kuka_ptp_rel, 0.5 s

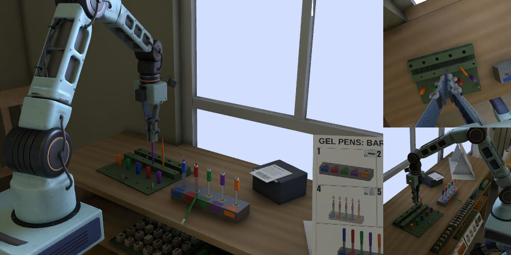R joints -12 29 -2 95 1 56 19, 534 99 126, 0 0 -100, -15 -99 0, 4. Torso joints 283. Camera -509 -759 644, 78 52 -34, 56 -83 -1

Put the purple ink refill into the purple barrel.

PTP_REL {A1 -0.04, A2 -3.27, A3 -0.06, A4 -3.34, A5 -0.15, A6 6.61, A7 0.13}
GRIP(0.0)
